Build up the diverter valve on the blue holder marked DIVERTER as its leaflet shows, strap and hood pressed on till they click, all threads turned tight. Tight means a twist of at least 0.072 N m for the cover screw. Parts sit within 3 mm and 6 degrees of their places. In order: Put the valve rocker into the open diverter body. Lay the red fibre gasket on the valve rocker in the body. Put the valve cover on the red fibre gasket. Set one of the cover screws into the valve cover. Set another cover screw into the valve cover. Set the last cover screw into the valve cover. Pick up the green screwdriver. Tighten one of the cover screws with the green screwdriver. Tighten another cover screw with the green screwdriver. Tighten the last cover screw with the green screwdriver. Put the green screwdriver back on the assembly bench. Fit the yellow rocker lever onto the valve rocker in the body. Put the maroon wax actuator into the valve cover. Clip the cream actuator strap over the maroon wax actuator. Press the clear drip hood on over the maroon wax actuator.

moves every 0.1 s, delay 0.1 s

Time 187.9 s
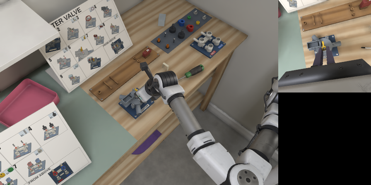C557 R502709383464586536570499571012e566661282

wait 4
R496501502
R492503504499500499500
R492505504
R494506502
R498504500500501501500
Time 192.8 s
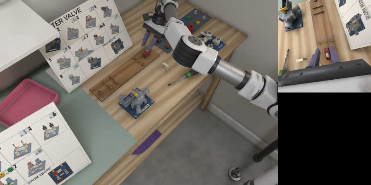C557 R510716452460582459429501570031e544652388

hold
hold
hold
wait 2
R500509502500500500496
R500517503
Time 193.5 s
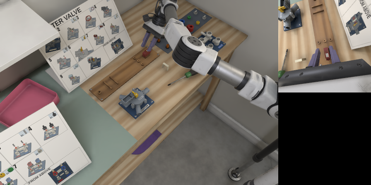C557 R510716452460582459429500571031e544653388

R500520503501500499500
R500516501
R500509500
R500503500
hold
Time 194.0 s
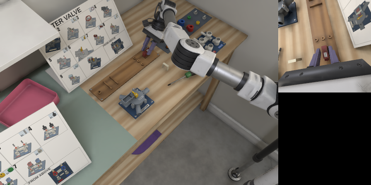C557 R510724453460583460429500571027e543657389

R500500500500500500473
hold
hold
hold
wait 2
R499488499
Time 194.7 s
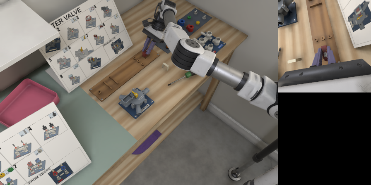C557 R510724453460583460429500571016e543657389

R498476494
R493472476
R487478456
R483483444
R482486441
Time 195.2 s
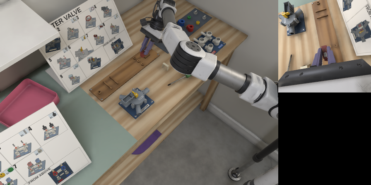C557 R505712438460583460429500571016e540647373

R482488440
R482488439499499499500
R482488439
R482488440
R482488440e508490447
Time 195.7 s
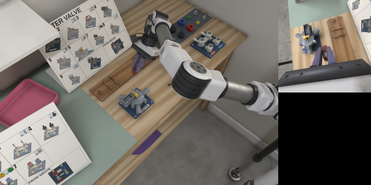C557 R496706406460583460429500570016e540639344

R482489440e507503445
R483491443e509507448
R485496449
R490504467
R495513486
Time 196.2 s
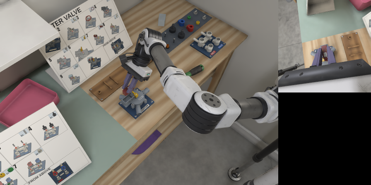C557 R488703380460583460429500570016e545639321

R499512497
hold
hold
hold
hold
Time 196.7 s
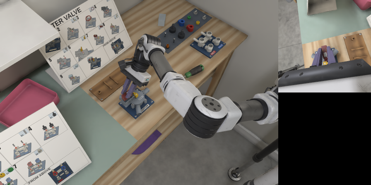C557 R488706379460582459429500570016e544641321

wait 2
R501506502
R502511503500499500500
R501509502
R500503501
hold
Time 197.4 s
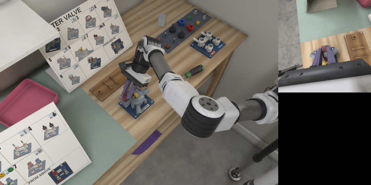C557 R488709380461582459428500570016e543642322

hold
R501500500
R501501500
R501502500
R501505500
R500506500
R500506500
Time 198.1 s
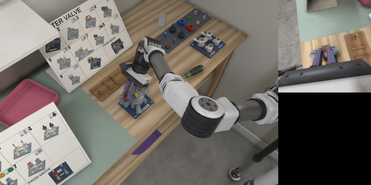C557 R489711380461582459428500570016e543643322

R500506500
R500506500
R500506500
R500504500
R500500500
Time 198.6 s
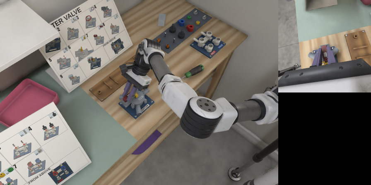C557 R489713380460582459428500570016e543644322

hold
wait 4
R500500500500500500510
hold
hold
hold
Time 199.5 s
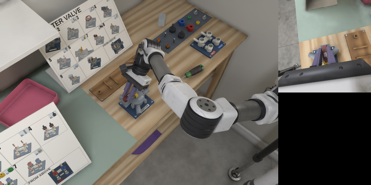C557 R489713380461582459428500570016e543644322

hold
hold
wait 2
R500489499
R502478502501500500519
R512475514
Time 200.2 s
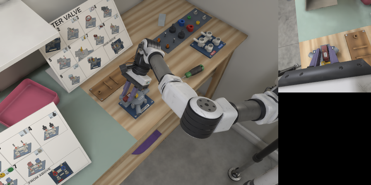C557 R489710380461582459428500570026e544642321

R523481528
R532494540500500499500
R536505544
R538511546501500499500
R538511546
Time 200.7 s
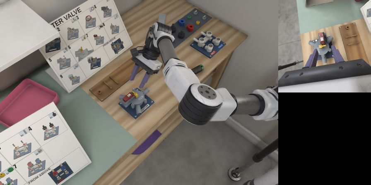C557 R503705397461583460428500570045e540640335

R538511546501500499500
R537511546
R537511546501500499500
R537512546501500499500
R536514543501500499500
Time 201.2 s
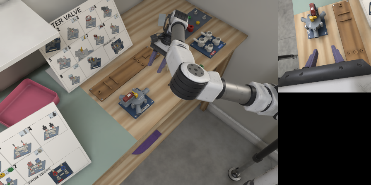C557 R522711421462584461428500570045e538645358

R530515536
R519517522
R508517509e501505511
R501512502501500500500e501499503
Re500499500
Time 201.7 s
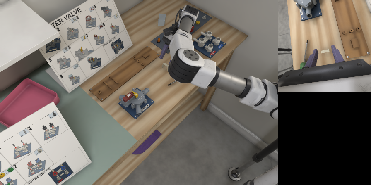C557 R533719434463585462428500570045e539648370

hold
hold
hold
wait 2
R501507498500499499496
R501514497500497498500
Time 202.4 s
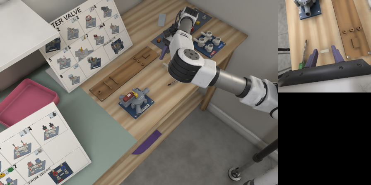C557 R533721434463585462428500569045e538649370

R501517498
R500514499
R500507500
hold
hold
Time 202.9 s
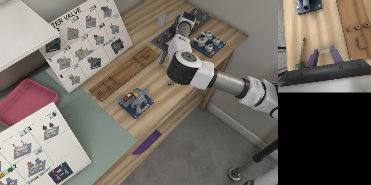C557 R533726433465585461426501568041e538652371

R500500500500500500460
hold
hold
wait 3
R498488498
R493476493
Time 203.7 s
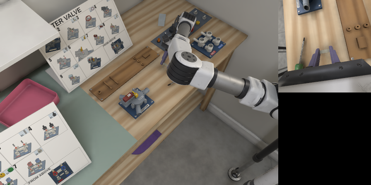C557 R533726433465585461426501568030e538651370

R481471478
R469474462500501500500
R461477454
R460479452
R459480452
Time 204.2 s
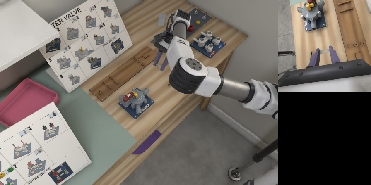C557 R519712417465586462427500569030e538642349

R459479451500501500500
R459479451e510492454
R459480451500501501500
R461483453
R464486458500501501500e509503468
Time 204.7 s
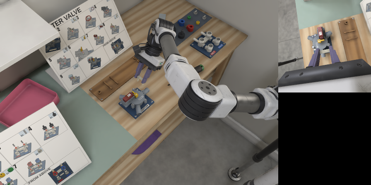C557 R498702391464586463428500570030e544637326

R476499473e501516478
R489512487e496519489
R497512497
hold
hold
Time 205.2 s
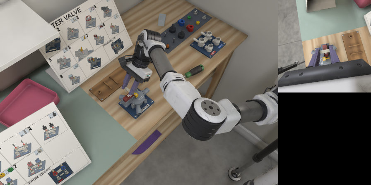C557 R490703381463585463429500570030e544642320

hold
hold
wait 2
R500505500500500499500
R500510499
R500511499
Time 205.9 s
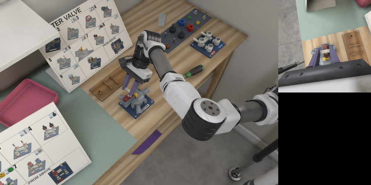C557 R490705381464586463429500570030e544644320

R500509500
hold
hold
R501500500
hold
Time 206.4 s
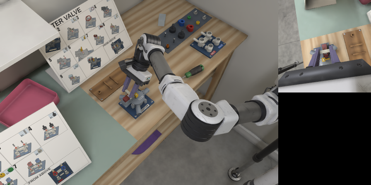C557 R490707381464586463429500570030e543645320

R500500500
R500501500
R500502500
R500504500
R500505500
R500506500
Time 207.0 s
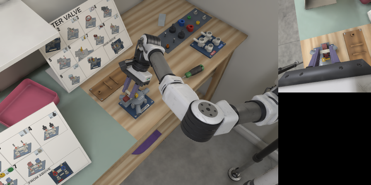C557 R490708381464586463429500570030e543645320

R500506500
R500506500
R500506500
R501506500
R501506500
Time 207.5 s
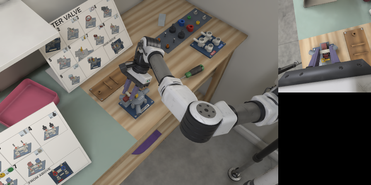C557 R490711381464586463429500570030e543647320

R500506500
R500505501
R500500500
hold
hold
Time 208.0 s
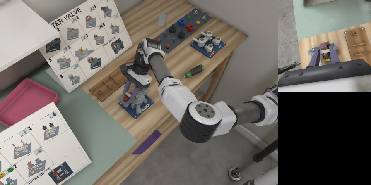C557 R490713381464586463429500570030e542647320

hold
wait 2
R500503501
R500506501
R500509501
R500511500500501499500
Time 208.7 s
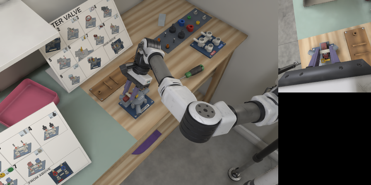C557 R490713381463585463428500570030e542647320

hold
hold
R500506501
R500503501
R500500501
R500498501
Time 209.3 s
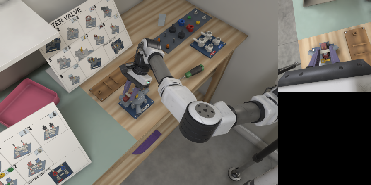C557 R490713381464585463429500570030e542647320

hold
hold
hold
hold
R501499501500500500510
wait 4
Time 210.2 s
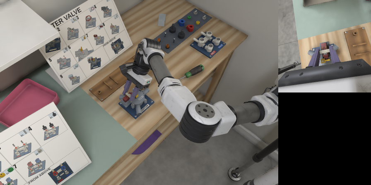C557 R490713381464585463429500570040e542647320

hold
hold
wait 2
R500488500
R500477504500501500527
R506475521500504500500
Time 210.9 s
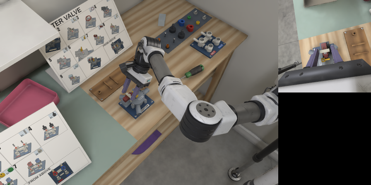C557 R490708382464585463429500571040e543645320

R512483540500508499500
R516493554500511499500
R518500559500512500500
R520504561501512500500
R520505561501512500500
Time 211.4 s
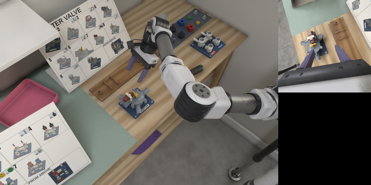C557 R498704408458586471443501582067e539643338

R519505561501512500500
R519504561500513500500
R519504561500513499500
R519505561501512499500
R519505561501512500500
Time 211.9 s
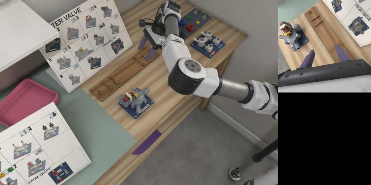C557 R508707440454587481463501593067e538647362

R520504561501513500500
R520504561501513500500
R520504561501512500500
R520504561500512500500
R520504561500513500500
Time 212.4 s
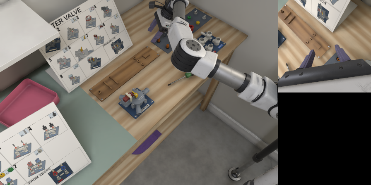C557 R519709472452587491484501599067e544651388

R519504561501513500500
R519504561501512500500
R519503561501512500500
R520504561501513500500
R518505558501512500500
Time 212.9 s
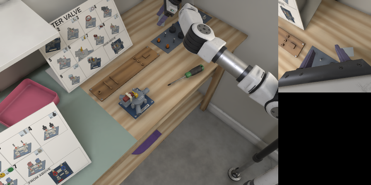C557 R529711504452588503506501600067e560658413

R516508551501511500500
R510513532501507500500
R504516514
R499511503
hold
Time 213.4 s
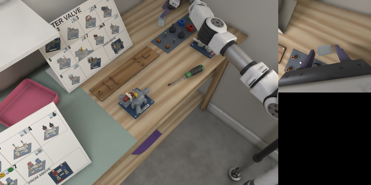C557 R534718519453588508516500599067e573664425

R499500500500500501500
hold
hold
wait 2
R499508498500500499496
R499515496
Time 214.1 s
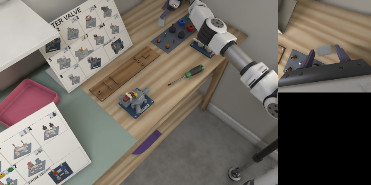C557 R533718519452588508516500599067e572665424

R499517496
R500514499501500500500
R500509500
hold
hold
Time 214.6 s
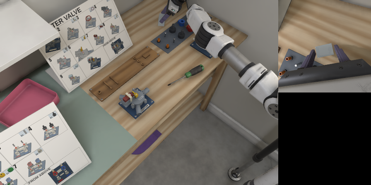C557 R533725518453588508516499599063e570667423

R501500500500500500460
R501500500500500500460
R500500500500500500460
hold
R500500500500500500460
R500500500500500500490
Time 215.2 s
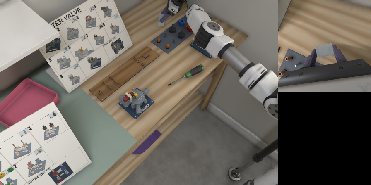C557 R533724518453588508516499599052e570667423

R500500500500500500490
R500500500500500500490
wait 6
R500486500
R499471498
R496458489
R492456477
R485465460499504499500
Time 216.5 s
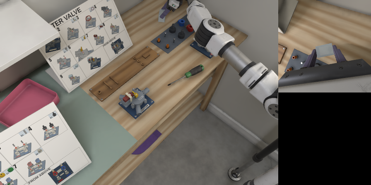C557 R532712515453588509517499599052e565659418

R482478446499508499500
R479489437499509499500
R480494436499509499500
R480496436499508499500
R479496437500508499500
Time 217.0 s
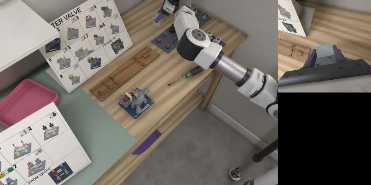C557 R523702486454588515530499595052e543648384

R479496436500508499500
R479496436499508499500e486498429
R480496437499508499500
R480496437499508499500
R480496437500508499500
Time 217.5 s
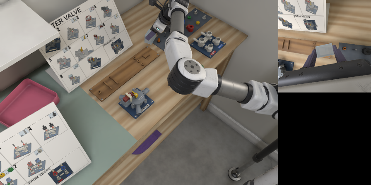C557 R512699453457588521544499590052e537646347

R479495437500508499500
R479496437500508499500
R479496437500508500500
R480495438500508500500
R480495438500508500500
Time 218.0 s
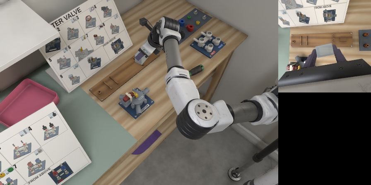C557 R502697420461588528557499582052e545650313

R480495438500508499500
R479495438500508499500
R480497441499508500500
R483501447499507500500e522518468
R489509465500504500500
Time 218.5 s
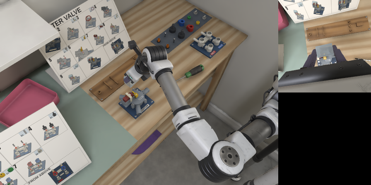C557 R492694389465588533568499573052e558657290

R494515483
R498512496
R500505500
hold
hold
